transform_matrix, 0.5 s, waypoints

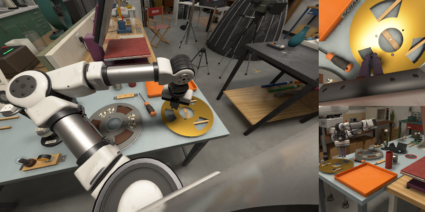R 519 -212 73, 19 -12 -97, -62 -78 -2, 8. Base. Camera 242 -28 455, 61 -23 -76, -36 -93 0
matrix: 0.760 -0.621 0.190 0.519 -0.609 -0.783 -0.122 -0.212 0.225 -0.022 -0.974 0.073; gripper: 0.008
base: 0.000 0.000 0.000

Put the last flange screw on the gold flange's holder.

matrix: 0.780 -0.625 0.002 0.497 -0.625 -0.780 -0.006 -0.315 0.006 0.003 -1.000 0.048; gripper: 0.007
base: 0.000 0.001 -0.001
